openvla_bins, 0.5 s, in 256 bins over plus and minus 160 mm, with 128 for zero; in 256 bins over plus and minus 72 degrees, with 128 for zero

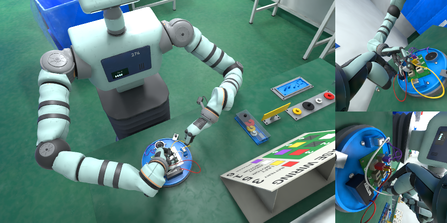R 22 170 769, 69 18 70, -41 -70 59, 4, tips 14 28 105, 13 52 106, 6 38 53. L 73 118 744, -23 80 55, 68 -28 68, 0, tips 18 -37 67, 15 -38 104, 5 -37 63. Base. Camera 771, -6 -62 -78

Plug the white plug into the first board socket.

129 130 131 128 128 124 0 128 128 128 128 128 128 128 128 128 107 139 133 128 128 128 0 128 128 128 128 128 128 128 128 128 128 128 128
